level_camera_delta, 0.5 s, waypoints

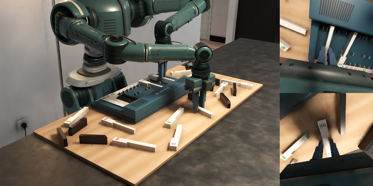R 217 553 1156, 0 100 -1, 80 0 59, 22. L 94 522 1401, -1 100 0, -63 0 -78, 9. Base. Camera 587, 0 40 92, 100 1 0

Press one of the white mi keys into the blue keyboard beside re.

R500495500500500500478 L500509500502500500491 B500500500
